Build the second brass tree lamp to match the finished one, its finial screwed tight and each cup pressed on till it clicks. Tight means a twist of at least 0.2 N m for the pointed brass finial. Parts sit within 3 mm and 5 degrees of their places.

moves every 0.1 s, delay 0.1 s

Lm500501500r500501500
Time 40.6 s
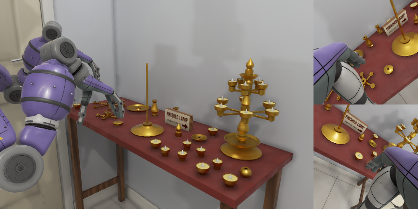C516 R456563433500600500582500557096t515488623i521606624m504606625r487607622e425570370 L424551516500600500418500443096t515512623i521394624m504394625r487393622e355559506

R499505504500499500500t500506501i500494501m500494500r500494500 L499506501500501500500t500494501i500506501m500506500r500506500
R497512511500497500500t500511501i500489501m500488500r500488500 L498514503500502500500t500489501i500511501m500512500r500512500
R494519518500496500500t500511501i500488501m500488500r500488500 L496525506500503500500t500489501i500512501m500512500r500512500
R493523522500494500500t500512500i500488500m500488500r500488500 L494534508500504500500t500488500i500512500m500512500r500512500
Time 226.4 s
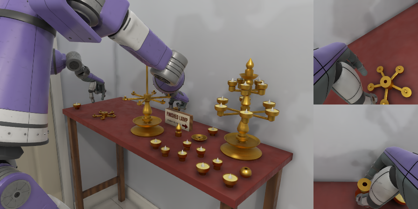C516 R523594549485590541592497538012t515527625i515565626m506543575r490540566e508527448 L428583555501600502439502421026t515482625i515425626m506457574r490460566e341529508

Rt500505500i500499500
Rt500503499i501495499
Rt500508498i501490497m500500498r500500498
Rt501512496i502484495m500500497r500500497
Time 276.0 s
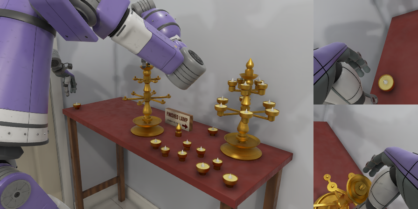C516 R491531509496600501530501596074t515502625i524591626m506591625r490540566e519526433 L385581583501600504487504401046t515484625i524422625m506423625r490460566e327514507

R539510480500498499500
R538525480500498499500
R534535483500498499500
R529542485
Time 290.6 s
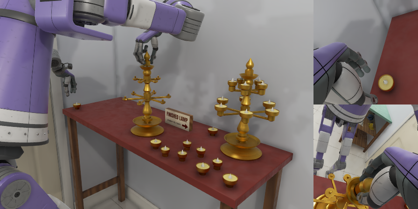C516 R490530509500600500409500458020t515529624i523564625m506564625r490540564e521495453 L385581583501600504487504401046t515484625i524422625m506423625r490460566e327514507

R500500500500522500500r500500497e513499482
R500500500500541500500t501511497
R500500499500550500500r500501497
R500500500501552501500t501512497i499495499m500494498
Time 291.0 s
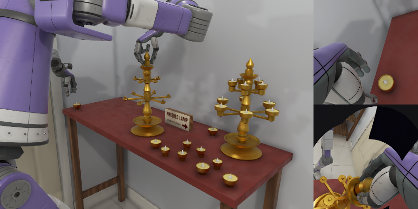C516 R490530509501600499400501497019t514530624i523564625m506564625r490540561e525495446 L385581582501600504487504401046t515484625i524422625m506423625r490460566e327514507

R500500500501554501500t502512497r500501497
R500500500501552500500r500501497
R500500500500552500500
R500500500500549501500
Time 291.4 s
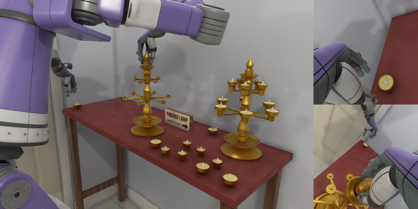C516 R490530509501600500427501568019t514530624i524564625m506564625r490542557e533496429 L385581582501600504487504401046t515484625i524422625m506423625r490460566e327514507

R500500500501550501500
R500500500501550500500
R500501500500551500500
R500501500500552500500
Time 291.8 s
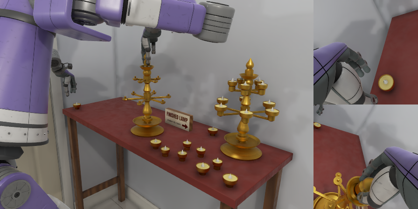C516 R490530509500600500493500600019t514530624i524564625m506564625r490542556e535495423 L385581582501600504487504401046t515484625i524422625m506423625r490460566e327514507

R500501500500552500500e489497535
R500501500500551500500
R500500500500536499500e487497532
hold
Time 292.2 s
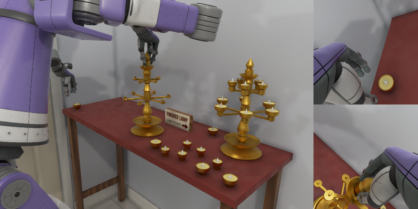C516 R489530509500600501562499579019t514530624i524564625m506564625r490542556e530495436 L385581583501600504487504401046t515484625i524422625m506423625r490460566e327514507

R501500500499503500500
hold
Rt502509497m500495498r500501500
Rt501504499i500498499m500498499
Rt499500500i500501500m500501500r500499500
